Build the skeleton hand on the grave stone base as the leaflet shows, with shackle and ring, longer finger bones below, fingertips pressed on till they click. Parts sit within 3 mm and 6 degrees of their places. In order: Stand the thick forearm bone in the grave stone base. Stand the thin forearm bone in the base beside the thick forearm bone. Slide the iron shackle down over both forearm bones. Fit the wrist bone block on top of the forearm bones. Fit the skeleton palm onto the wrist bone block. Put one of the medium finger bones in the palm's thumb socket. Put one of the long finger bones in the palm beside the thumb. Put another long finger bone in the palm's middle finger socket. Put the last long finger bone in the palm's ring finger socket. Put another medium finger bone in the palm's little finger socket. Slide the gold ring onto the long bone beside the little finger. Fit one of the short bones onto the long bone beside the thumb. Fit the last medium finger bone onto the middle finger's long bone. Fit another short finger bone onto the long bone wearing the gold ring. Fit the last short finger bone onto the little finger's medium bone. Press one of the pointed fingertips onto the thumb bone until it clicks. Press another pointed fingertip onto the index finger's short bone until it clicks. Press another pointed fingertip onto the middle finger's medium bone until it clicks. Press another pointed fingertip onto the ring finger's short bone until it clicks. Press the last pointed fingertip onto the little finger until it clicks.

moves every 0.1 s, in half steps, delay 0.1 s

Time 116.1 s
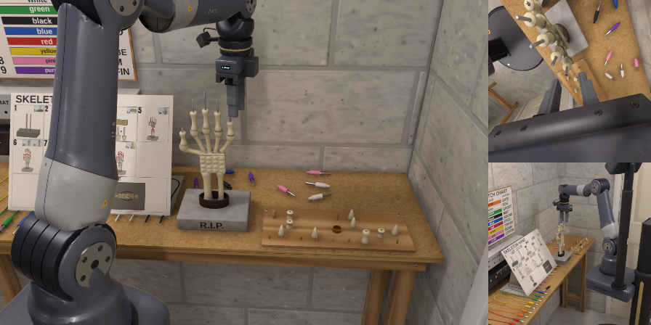C530 R499594475499600500533501594031e455520405

R592512472502500507500
R592530472502500507500
R588540473503500505500
R584550474502500507500
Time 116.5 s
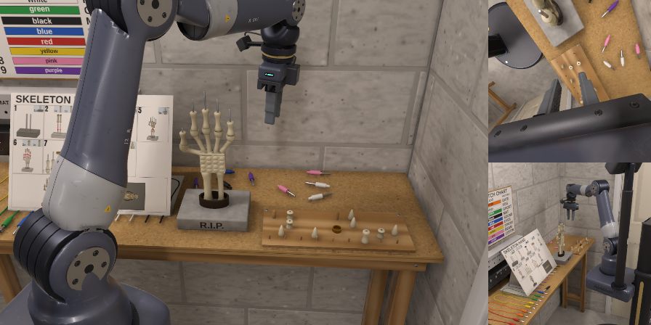C530 R519597469493600501533501594031e465524407

R581558475504500508500
R577564476504500508500
R572568476504500508500
R565574478504500508500
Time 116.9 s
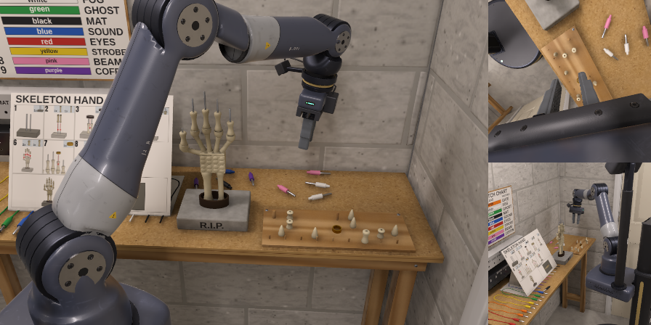C530 R536610464487599504533501594031e478531410

R560578481502500507500
R553584485502500507500
R546590485505500506500
R538592487505500506500
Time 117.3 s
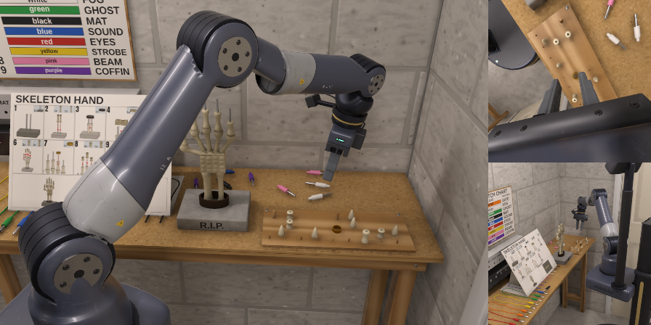C530 R549628460481598506533501594031e492542413

R528594490503500505500
R519590493501500504500
R512578495501500503500
R505556497
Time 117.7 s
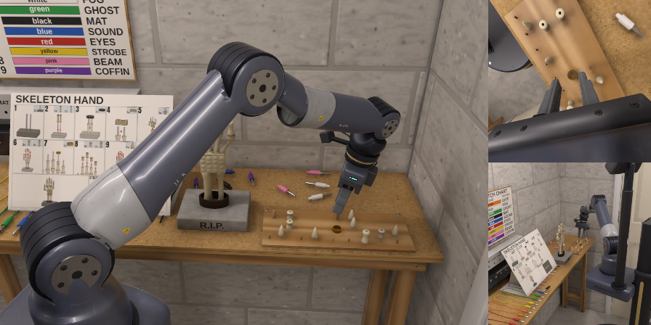C530 R555646459477597507533500595031e502554415

R501534498
R498516499
hold
hold
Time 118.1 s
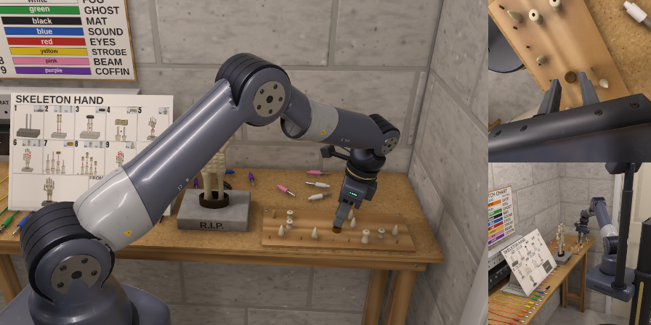C530 R556655458477597508533500595031e505559416

hold
hold
hold
R498496499
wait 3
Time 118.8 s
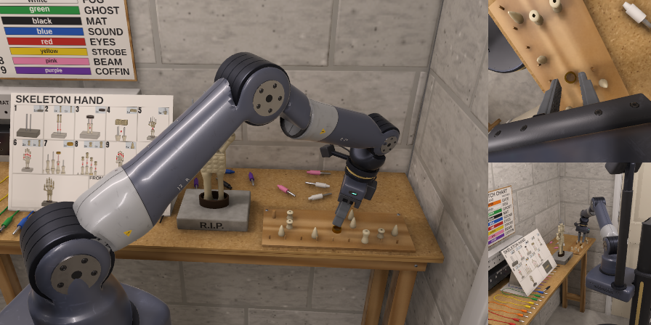C530 R556655459477597508533500595031e504559416

R498508499
R496518499
R496526499
R499526497
R499522497
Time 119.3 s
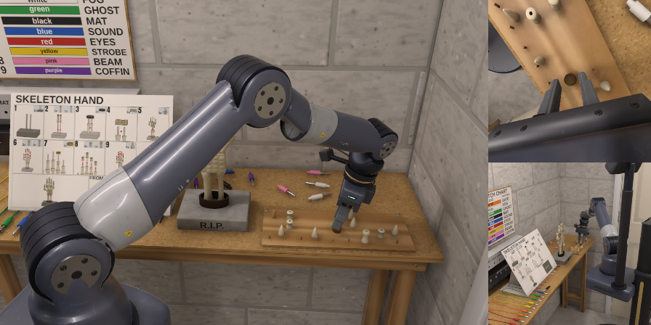C530 R555658459477597508533500595031e505560416

R498514499
R498506499
hold
hold
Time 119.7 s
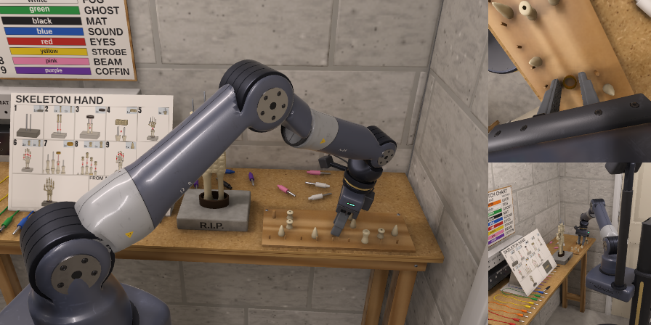C530 R555662459477597508533500595031e506562417

hold
R500498500502500501469
hold
hold
hold
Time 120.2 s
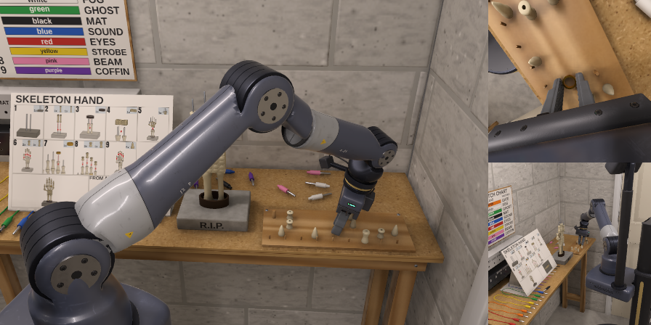C530 R555662459477597509533499594021e506562417

hold
hold
R499492497
R499480497
R496460499
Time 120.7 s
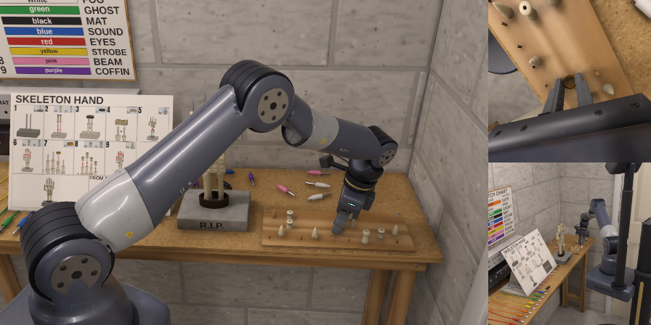C530 R555661458477597509533499595020e506562417

R489436501
R480420504
R470408508
R460406508
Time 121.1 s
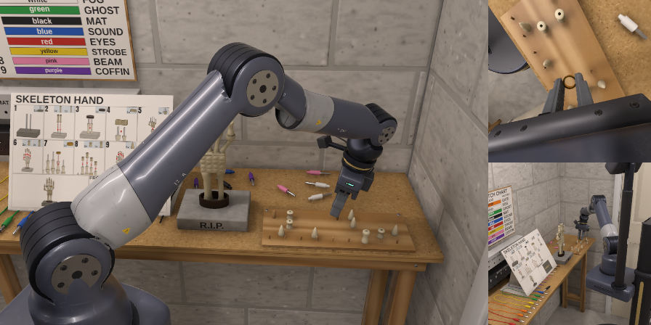C530 R553647459477597509533499594020e502555415

R450406512
R445408514
R441412513
R437416514
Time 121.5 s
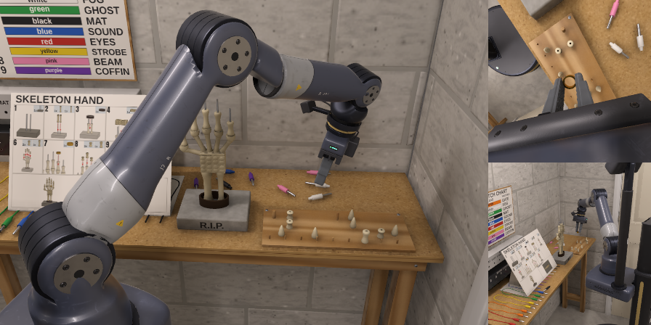C530 R542627462477597509533499594020e492542413

R435420515
R431422519
R429424520
R425426519
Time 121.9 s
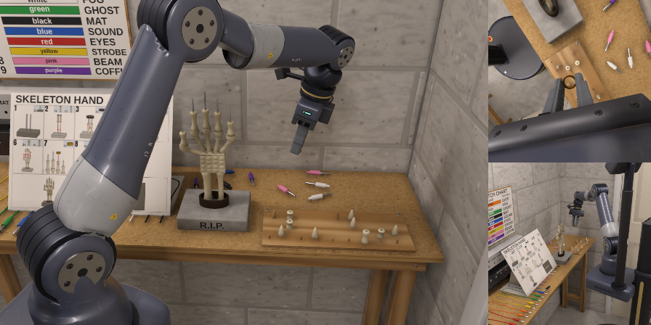C530 R528610466477597509533499595020e480532410

R425428519
R423430518
R421434519
R420436521
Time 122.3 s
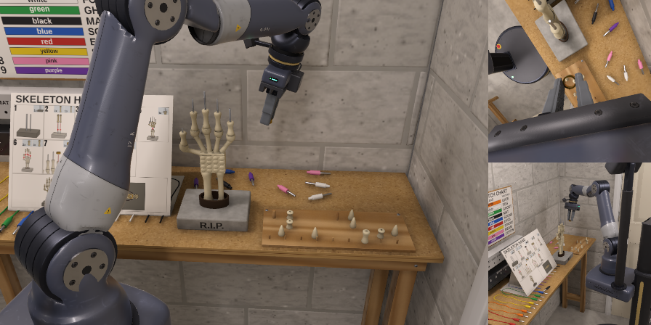C530 R511595470477597509533499595020e468525406

R418440521
R421446519
R425456519
R441472515
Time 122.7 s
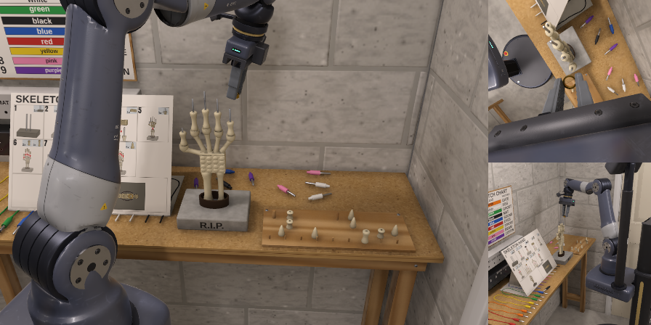C530 R494583475477597509533499595020e458520403

R462492509
R478502504
hold
hold
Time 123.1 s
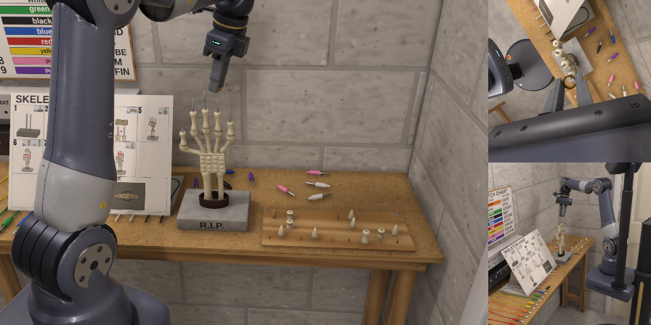C530 R486581477477597508532500595020e454519402

hold
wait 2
R502500501
hold
hold
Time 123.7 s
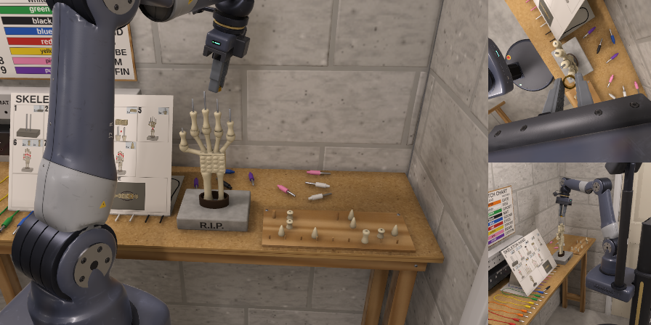C530 R487581477476597509532500595020e454519402

hold
R501512498
R501524498501500498500
R501526498498500493500
R499518497497500491500
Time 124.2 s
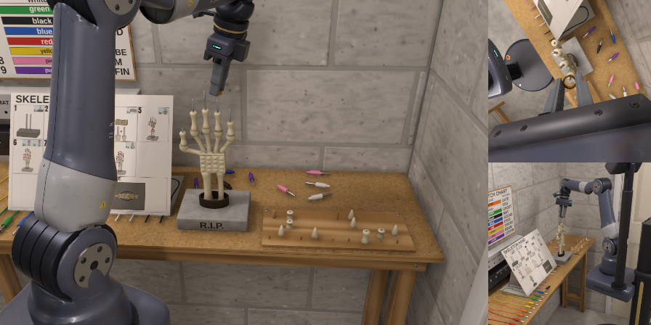C530 R487584477477597509532499595020e454519402

R498514499495500488500
R501512498496500486500
R498510499497500484500
R498508499495500484500
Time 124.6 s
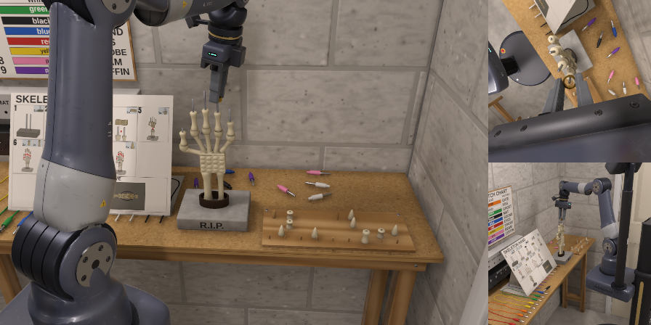C530 R487587477485599506532500595020e453519402

R498510499495500484500
R498510499496500486500
R499508497496500486500
R499508497494500486500
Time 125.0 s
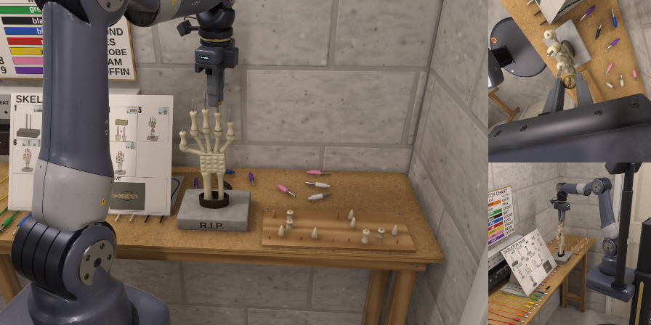C530 R486590477497600502533499595020e450519402

R498510499495500484500
R500510500497500484500
R501506498496500486500
R499506497497500491500
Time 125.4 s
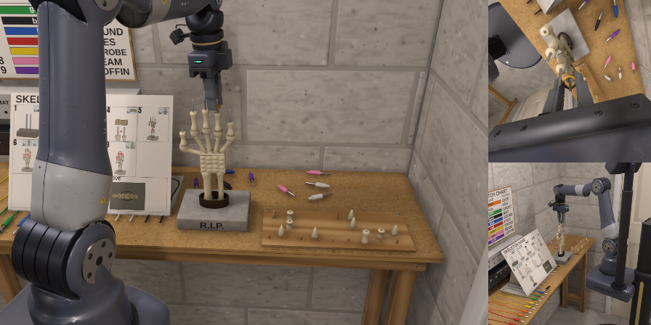C530 R486592477508600498532499595020e448518402

R498508499497500495500
R501506498
R505504497
R506500495
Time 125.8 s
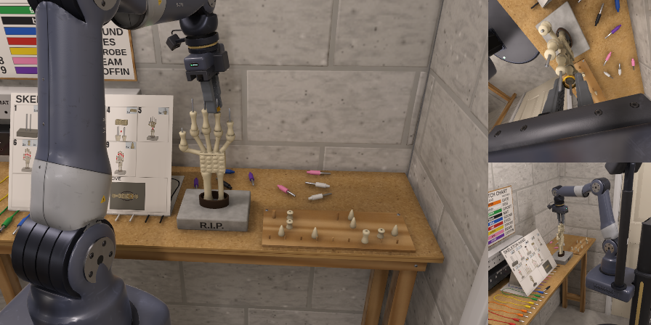C530 R486593477513599496533500595020e448519403

R506500495501500503500
R505498497503500509500
R504500499507500519500
R503500499509500526500
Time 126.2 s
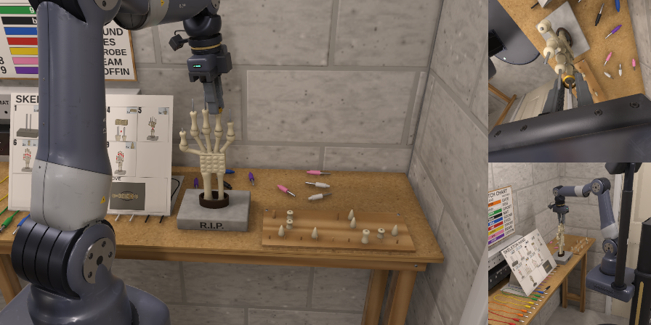C530 R487594477510599497533500595020e448519403

R501502496510500528500
R501502496510500528500
R501502498509500526500
R500502500508500521500
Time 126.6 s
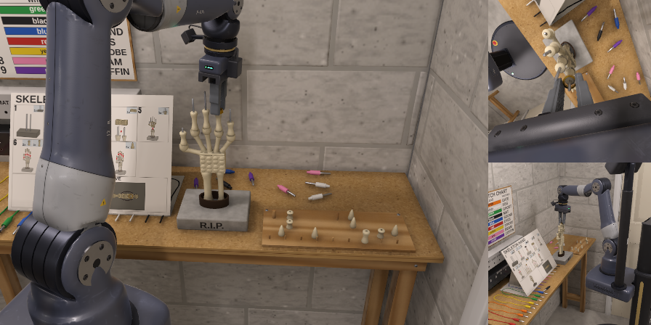C530 R487594477490599504533499595020e452519403

R500502500505500516500
R498502499503500511500
R499502497
hold
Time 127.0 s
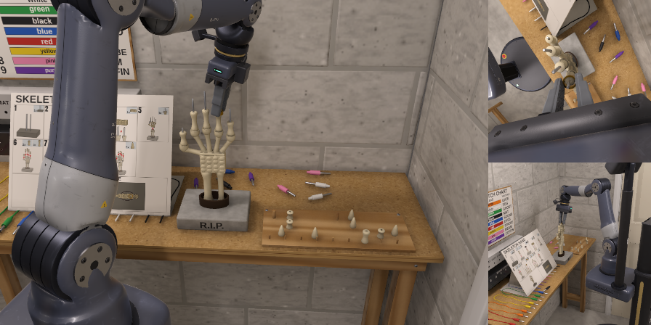C530 R487595477477597508533500595020e455520404

R501500498
hold
hold
R498510499
R498520499
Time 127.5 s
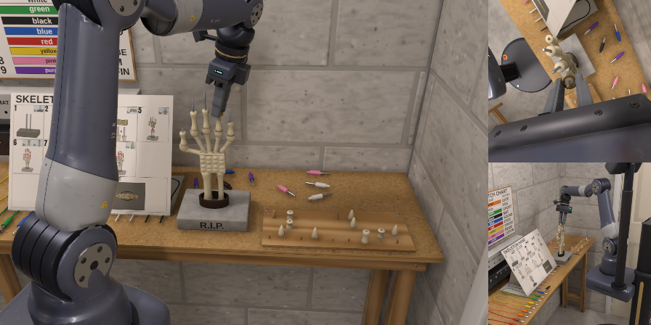C530 R487595477477597508533500595020e455520404

R499520497501500498500
R499514497500500494500
R498508499497500491500
R498506499495500488500
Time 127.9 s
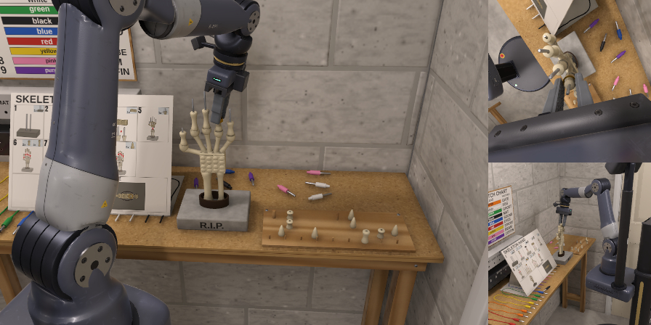C530 R487599477480598508533499595020e455520404

R500506500495500488500
R498504499497500489500
R498504499497500489500
R499504497497500489500
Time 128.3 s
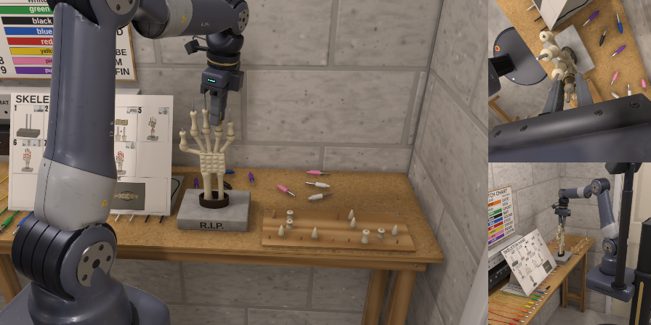C530 R486601477487599505533500595020e453520404

R501504498495500488500
R501504498495500488500
R498504499497500491500
R498502499498500493500
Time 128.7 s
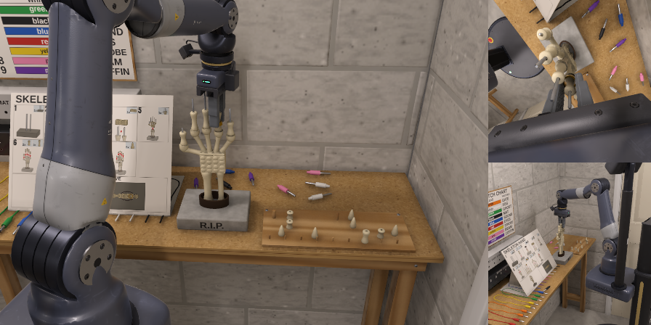C530 R486602477497600502533500595020e452520404

R501502498
R501502498
R501502498
R503502499
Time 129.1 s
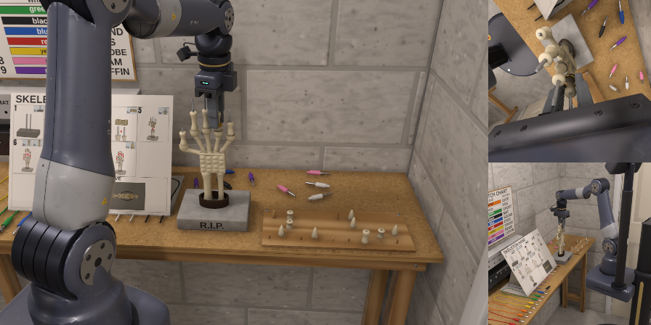C530 R486602477499600501533500595020e451519405

R505500497
R505500497
R503500497503500509500
R503500497507500519500
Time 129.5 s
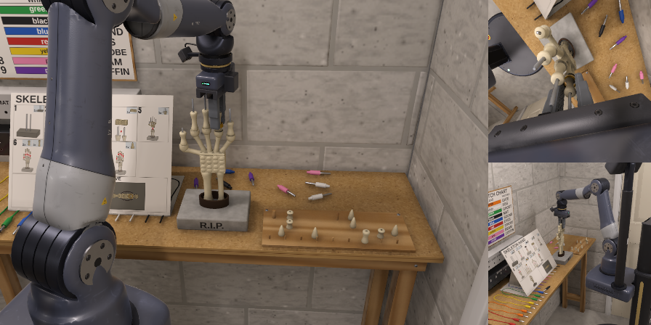C530 R487603477498600501533500595020e451520405

R503500499509500524500
R501502498509500524500
R499502497506500521500
R498504499504500514500
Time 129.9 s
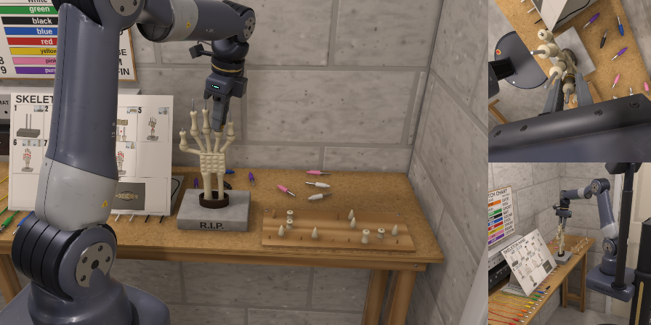C530 R487603477481598507533499595020e455520405

R500502500504500508500
hold
hold
hold
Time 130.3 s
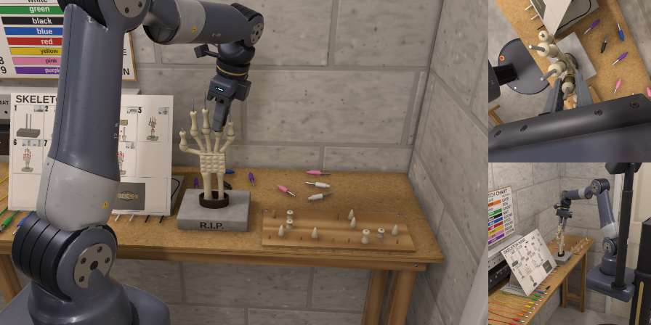C530 R487604477476597509533499595020e456521405

R499504497499500502500
R499510497
R498508499499500502500
hold
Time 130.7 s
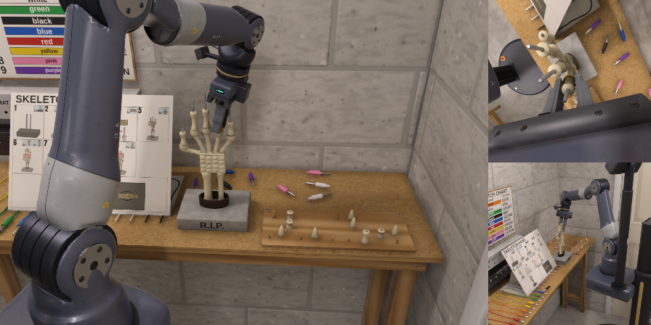C530 R487605477475596509533499595020e457521406

hold
hold
R499502497500500500511
hold
hold
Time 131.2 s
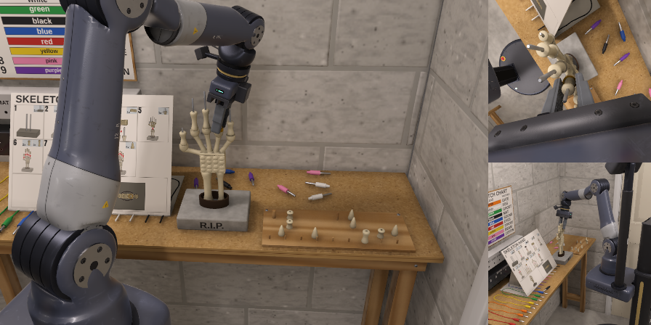C530 R487605477475596509533500595027e457521406

hold
R501492498
R501478498
R501458498
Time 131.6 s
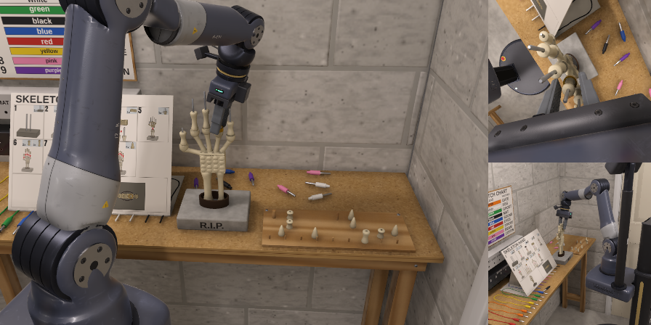C530 R487604477475596509533500595031e457521406

R500438500
R509428499
R523434494499504497500
R544462493499508497500
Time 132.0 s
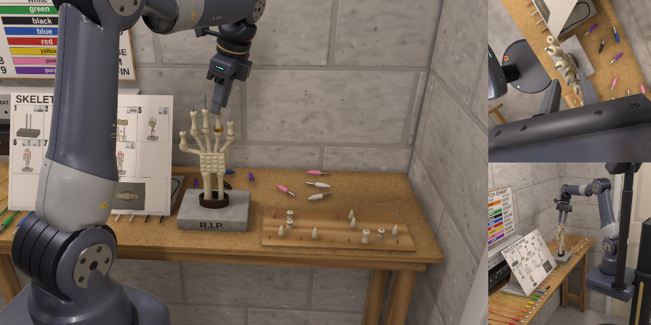C530 R488591477476597509533499594031e455520403

R566500489497512495500
R581536488496514492500
R581560488496518492500
R577576488497520491500
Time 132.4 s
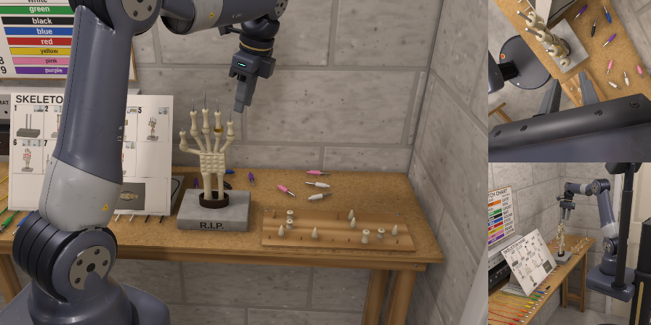C530 R503593475480598509542500591031e460522405

R569584488495522490500
R562592488495522490500
R555594490495522490500
R547598490493522489500
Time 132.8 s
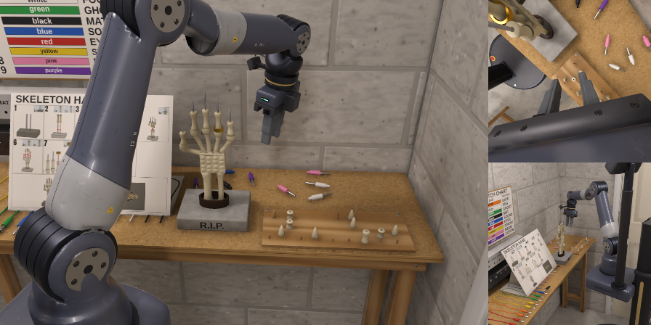C530 R517612473488599508556500583031e468526410

R540600492493522489500
R534604492493522489500
R529604494494520492500
R521600494494516492500
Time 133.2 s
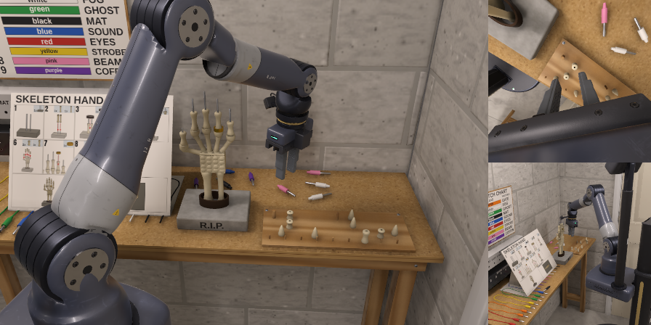C530 R526634471496600503569501572031e476533416

R514594494495514494500
R507574498497510495500
R503550499
R499526497
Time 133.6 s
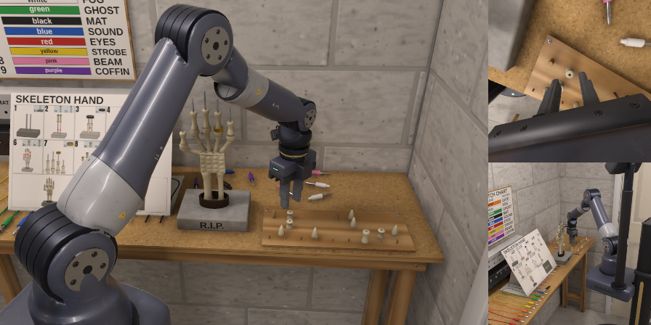C530 R529653471499600500575500566031e483542423

R499510497
hold
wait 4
R498496499
hold
